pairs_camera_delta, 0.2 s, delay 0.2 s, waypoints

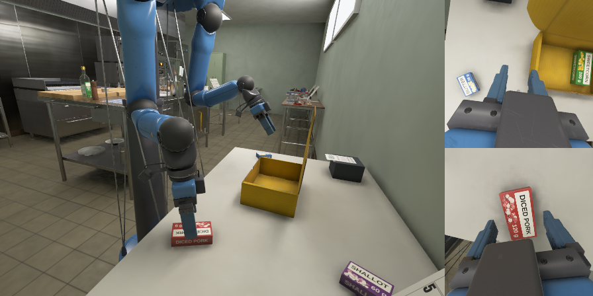R -79 179 539, 9 94 34, 14 33 -94, 84. L 208 -75 926, 50 87 5, -39 27 -88, 38. Base. Camera 400, 5 -95 -32

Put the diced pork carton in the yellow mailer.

R: position x=+2 y=+32 z=+11 rotation rx=-0.1 ry=+0.1 rz=-0.1 | L: position x=-1 y=+0 z=-1 rotation rx=+0.3 ry=-0.5 rz=-0.2 | base forward=+0 left=+0 turn_left=+0.0
